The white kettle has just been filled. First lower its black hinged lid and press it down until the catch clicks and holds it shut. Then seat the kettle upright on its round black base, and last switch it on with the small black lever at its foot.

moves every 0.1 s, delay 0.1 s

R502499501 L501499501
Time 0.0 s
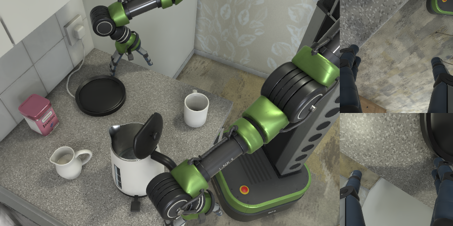C555 R465714463500600500404500471126t500425646i512574647m488574647e526628481 L518715317500600500596500529126t500575645i512426647m488426647e568629358

Rt500498499i500503499m500503499
Rt500490495i500510495m500510495
Rt500480488i500520488m500520488
Rt500476483i500524484m500524484 L502498501
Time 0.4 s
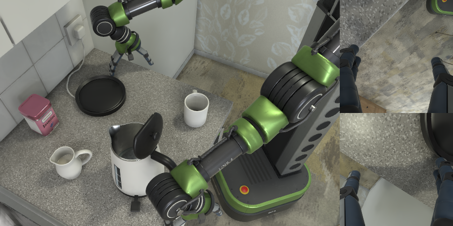C555 R465714463500600500404500471126t500420643i512579645m488579645e526628481 L518715317500600500596500529126t500575645i512426647m488426647e568629358

Rt500480486i500520486m500520486
hold
hold
hold
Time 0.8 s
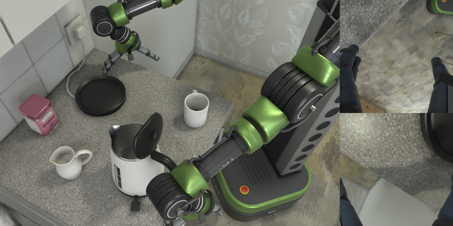C555 R465714463500600500404500471126t500397627i512601629m488601629e526628481 L518715317500600500596500529126t500575645i512426647m488426647e568629358

R501498499t500501500i500499500m500499500 L501499500
R499497492497503503500t500510506i500489506m500489506 L500497494501500503500
R497495481495506507500t500513509i500487509m500487509 L498495485503500506500
R497491467491511511500i500488508m500488508 L497493474503500508500
R498486454488515513500t500504502i500495503m500495503 L496492466501499508500
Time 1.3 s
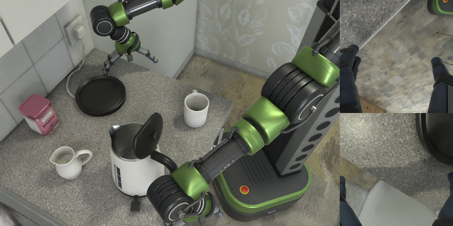C555 R464714460497600498404497474126t500404632i512593634m488593634e528629481 L517714315498600501596502529126t500575645i512426647m488426647e568629357

R504480444484518513500t500505503i500496502m500496502 L498491466496497506500
R511475438481519512500t500507504i500495503m500495503 L500489473492494504500
R518471437479520510500t500502502i500499501m500499501 L504486484491493502500
R523467437479519508500t500506503i500494503m500494503 L507483493492494502500
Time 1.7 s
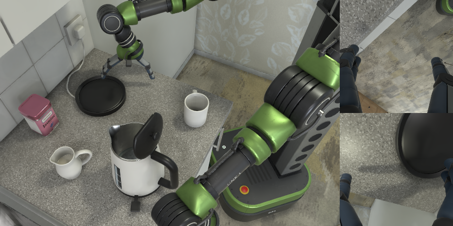C555 R464708442481597485402480494126t500412637i512586639m488586639e538637481 L516712304490600499594510532126t500575645i512426647m488426647e568624351

R527464439479518506500t500518507i500485506m500485506 L507486500495496501500
R530462440479517505500t500499500i500501499m500501499
R532460442480516504500t500495498
R533459443481515502500
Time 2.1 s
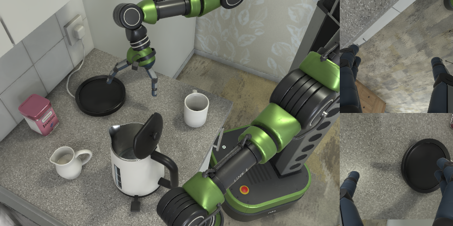C555 R472697421468589469406473521126t500423642i512577643m488577643e551645481 L517708302489599492592513536126t500575645i512426647m488426647e572630354

R533457444482514501500
R533456445482513501500
R533455447482513501500i500501500m500501500
R532454447482514501500
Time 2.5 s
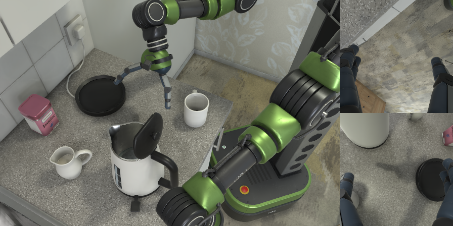C555 R481685403460582459411477540126t500413638i512585639m488585639e560648480 L517708302489599492592513536126t500575645i512426647m488426647e572630354

R529453447482516501500
R524452445482517501500
R516453447481519501500 L501499501
R508456451481519502500
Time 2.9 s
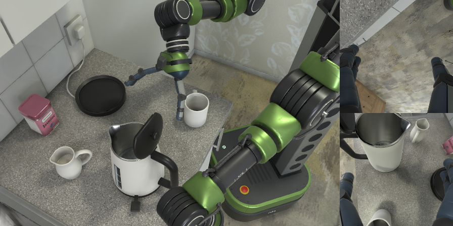C555 R491667382450571451422487561126t500413638i512586639m488586639e566649478 L517708302489599492592513536126t500575645i512426647m488426647e572630354

R501464461484517502500
R497474472488513502500
R497485485492508502500
hold
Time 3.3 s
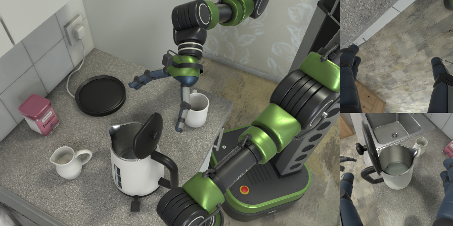C555 R492654367438561450436498577126t500413638i512586639m488586639e567648473 L517708301489599492592513536126t500575645i512426647m488426647e572630354

hold
hold
hold
hold
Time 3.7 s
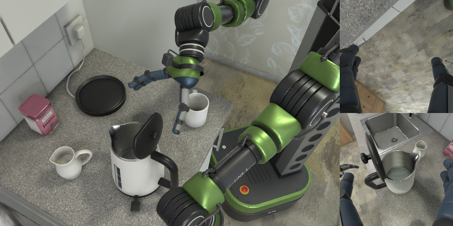C555 R492653366436559450439500579126t500413638i512586639m488586639e567648472 L517708302489599492592513536126t500575645i512426647m488426647e572630354

hold
R501499502 L502498502
L502497503
hold
L501498502
R501499502
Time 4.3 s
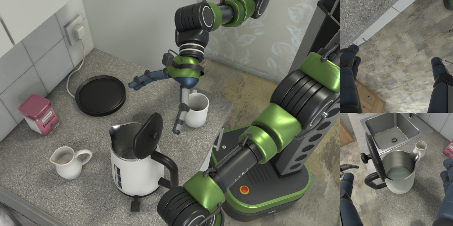C555 R492653366436559450439500579126t500413638i512586639m488586639e567648472 L517707302489599492592513536126t500575645i512426647m488426647e573630354

R501499502
hold
R497499504
R488500507
R479501511
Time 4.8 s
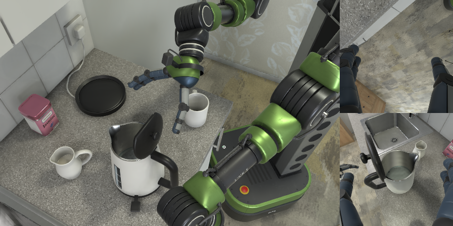C555 R491653366436559450439500579126t500413638i512586639m488586639e567648472 L517707302489599492592513536126t500575645i512426647m488426647e572630354

R472501515501500500500
R468503517
R467504519
R468509520
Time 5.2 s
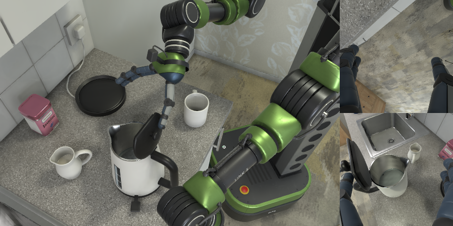C555 R482654370436559450439500579126t500413638i512586639m488586639e564647472 L517707302489599492592513536126t500575645i512426647m488426647e572630354

R469512521
R471517520
R474522518
R479526515
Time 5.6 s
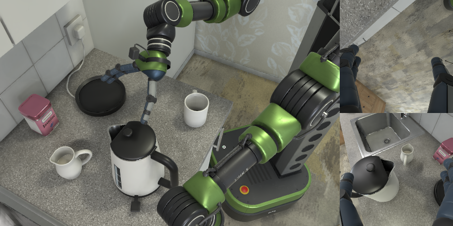C555 R471658377436559451438500579126t500413638i512586639m488586639e560646474 L517707302489599492592513536126t500575645i512426647m488426647e573630354

R484528512
R490526509
R495522506
R499518503
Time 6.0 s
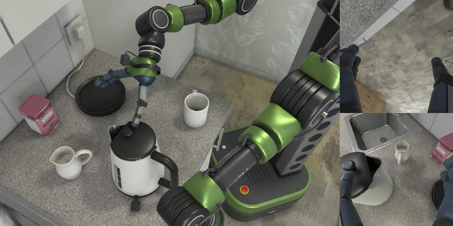C555 R466667380436559451439500579126t500413638i512586639m488586639e558646475 L517707302489599492592513536126t500575645i512426647m488426647e573630354

R501515502
R501511501
hold
R502509501
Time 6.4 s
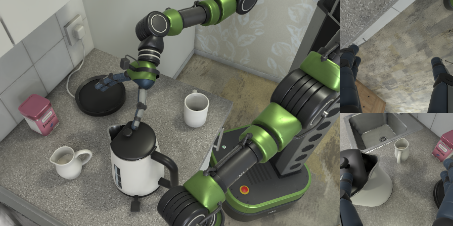C555 R465671380436558450439502579126t500412637i512586639m488586639e558646476 L518707302489599492592513536126t500575645i512426647m488426647e573630354

hold
Rt500502501
hold
R503505501t500503502
R503498501
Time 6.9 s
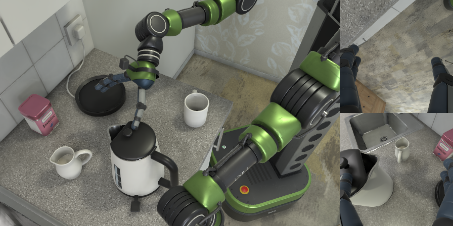C555 R465671381437558449439503579126t500411637i512586639m488586639e558646476 L517707302489599492592513536126t500575645i512426647m488426647e572630354

R504489501503499502500t500503502
R511482503499498502500t500503502
R521481504494496502500
R537492503490496504500t500499500
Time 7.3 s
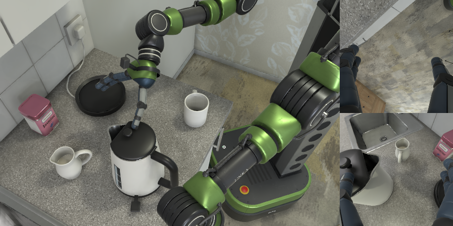C555 R466669380437558449438502579126t500414639i512586639m488586639e558647476 L517708302489599492592513536126t500575645i512426647m488426647e573630354

R549507500488496507500t500499499
R554526493489498512500
R552540487491501515500t500499499
R545548482493503515500
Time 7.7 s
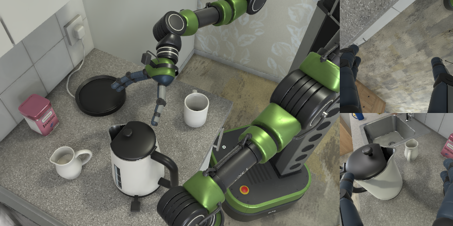C555 R480669380436547440435507575126t500414639i512586639m488586639e570651483 L517707302489599492592513536126t500575645i512426647m488426647e573630354

R537549482495505513500
R528541486497505510500
R520530491499504507500
R512517496
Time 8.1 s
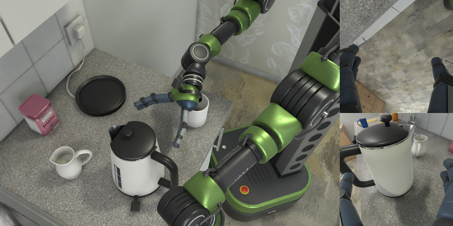C555 R493685373427533440437502578126t500413638i512586639m488586639e578653486 L517707302489599492592513536126t500575645i512426647m488426647e572630354

R506507499500501502500
hold
R502500501
hold
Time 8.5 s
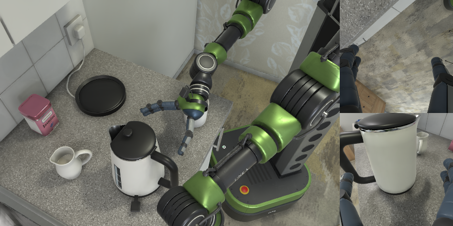C555 R496689372424530442439500579126t500413638i512586639m488586639e578653486 L517707302489599492592513536126t500575645i512426647m488426647e572630354

hold
R494498494499499500500
R486498486
R476497475
R470497469t500501500i500499500m500499500
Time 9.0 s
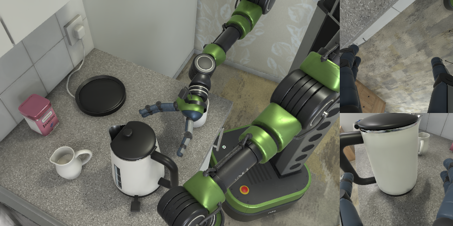C555 R494689370425529441439500579126t500413638i512586639m488586639e577653484 L518707302489599492592513536126t500575645i512426647m488426647e572630354

R469494468t500501501i500499501m500499501
R471493471t500504503i500496503m500496503
R477492478t500507504i500495503m500495503
R482493485t500503502i500497502m500497502
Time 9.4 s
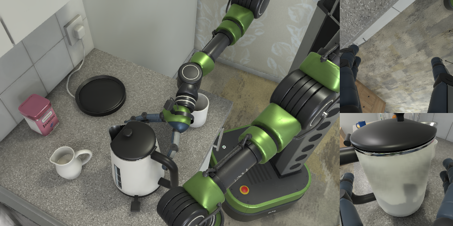C555 R484688359425529441439500579126t500414639i512585640m488585640e567648472 L517707302489599492592513536126t500575645i512426647m488426647e572630354

R490495492t500511505i500491504m500491504
Rt500499499i500501500m500501500
R499498500t500498499i500501500m500501500
Rt500509502i500499501m500499501
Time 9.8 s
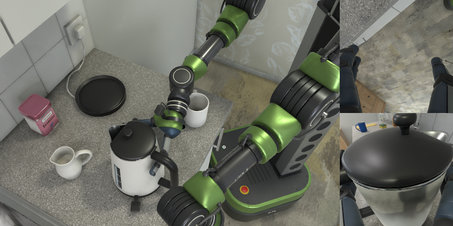C555 R479686355425529441439500579126t500422643i512578644m488578644e562644466 L517707302489599492592513536126t500575645i512426647m488426647e573630354

Rt500501501i500495503m500495503
hold
Rt500503502i500495503m500495503
Rt500510502i500499500m500499500
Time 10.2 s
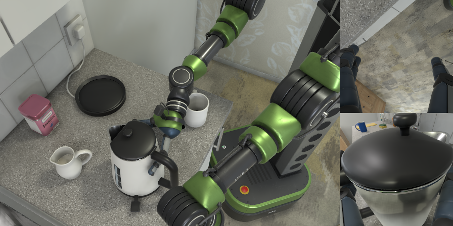C555 R479686355425529441439500579126t500422643i512577645m488577645e562644466 L517707302489599492592513536126t500575645i512426647m488426647e573630354

Rt500502502
Rt500506501
Rt500507502i500495502m500494502
Rt500525505i500483506m500482506
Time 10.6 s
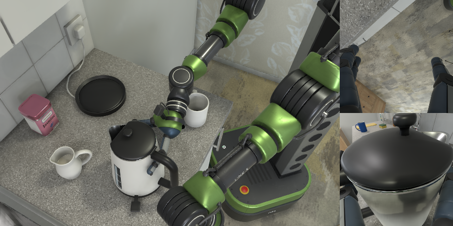C555 R479686355425529441439500579126t500429646i512576645m488577645e562644466 L517707302489599492592513536126t500575645i512426647m488426647e573630354

Rt500537503i500471507m500470507
Rt500540502i500468507m500466507
Rt500541500i500467506m500464507
hold
Ri500469506
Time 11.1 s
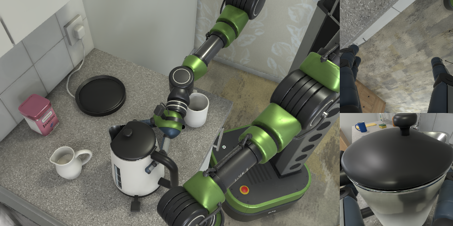C555 R479686355424529441439500579122t500434646i512571647m488574646e562644466 L517707302489599492592513536126t500575645i512426647m488426647e573630354

Rt500541501
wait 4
R502498502
hold
hold
hold
R502491502
R502483502
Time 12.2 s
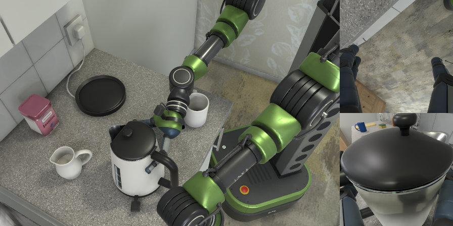C555 R479686355424529442439500579121t500434646i512571647m488574646e562644466 L517707302489599492592513536126t500575645i512426647m488426647e573630354

R501472502t500542501i500471506
R500461501499499501500
R501458501
R502465502
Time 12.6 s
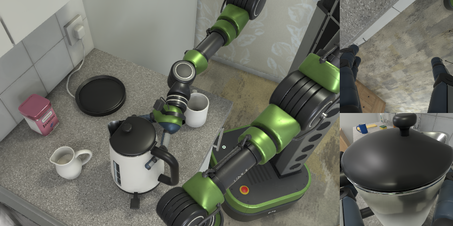C555 R479679355425529441438500579121t500434646i512571647m488573646e564646468 L517708302489599492592513536126t500575645i512426647m488426647e573631354

R502477502
R502487502
hold
hold
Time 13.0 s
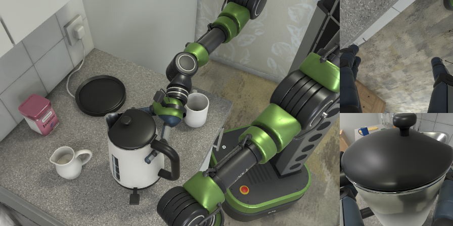C555 R479673355425529441438500578121t500434646i512571647m488573646e564646469 L517707302489599492592513536126t500575645i512426647m488426647e573631354

hold
hold
R498493510
R494491518
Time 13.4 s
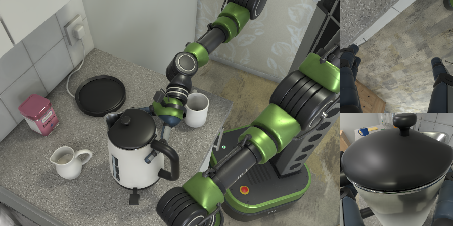C555 R479673355425529441438500578121t500434646i512571647m488573646e564646469 L517707302489599492592513536126t500575645i512426647m488426647e573631354

R487487530499499500500
R482485540499497500500
R476486551500497500500i500472506m500466507
R473489559500496500500
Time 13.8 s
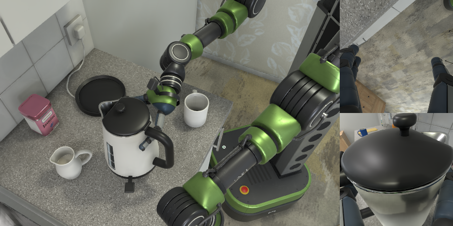C555 R474670364426529439436500577121t500434646i512571647m488573646e565648474 L517708302489599492592513536126t500575645i512426647m488426647e573631354

R471493564500496500500
R470495565499496500500
R469496566499496499500
R469496565499496499500
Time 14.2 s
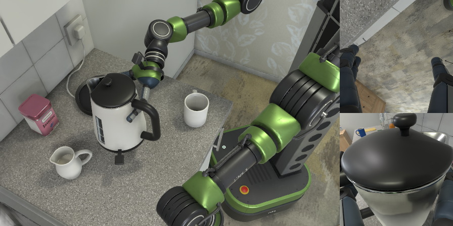C555 R464669385429529436433500574121t500434646i512571647m488574646e564650482 L517707302489599492592513536126t500575645i512426647m488426647e573631354

R469496566500496500500
R469497566500497500500
R469497566500497500500
R469497565500497499500
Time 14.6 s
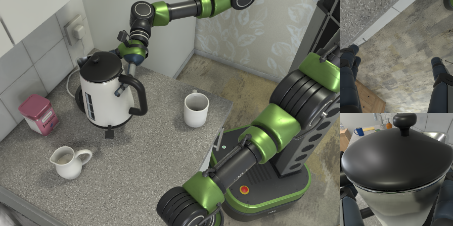C555 R453669406432529432429499571121t500434646i512571647m488574646e560650488 L517708302489599492592513536126t500575645i512426647m488426647e573630354

R471498561500496499500
R474499555t500543501i500473506
R481505543499497500500
R487512531
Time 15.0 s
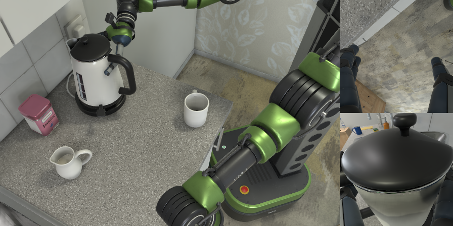C555 R443669426435529429426500568121t500434646i512571647m488574646e553647493 L517707302489599492592513536126t500575645i512426647m488426647e573630354

R494517517
R498517508
R502511502
hold
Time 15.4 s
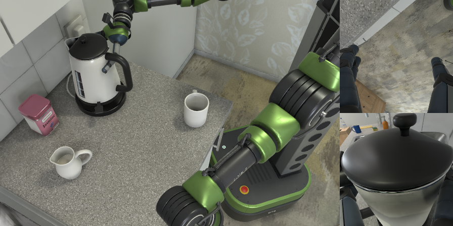C555 R440676432436528428425500566121t500434646i512571647m488574646e548645495 L517707302489599492592513536126t500575645i512426647m488426647e573631354

R502498501
hold
hold
hold
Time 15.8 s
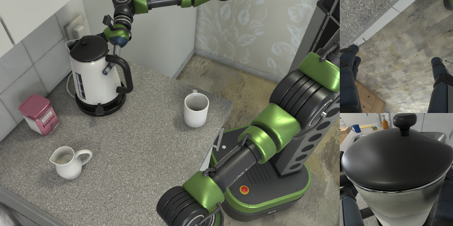C555 R440677432436528429425500567121t500434646i512571647m488574646e548645495 L517707302489599492592513536126t500575645i512426647m488426647e573631354

R502501501
R502506501
R502510501500500499500
R502509501t500544501i500474506m500466507
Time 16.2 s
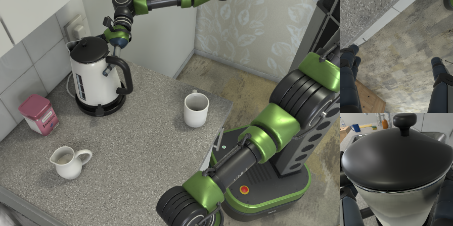C555 R440679432436528429425500567121t500434646i512571647m488574646e548645495 L517707302489599492592513536126t500575645i512426647m488426647e573631354

R502508501
R503506501
R503503501
hold
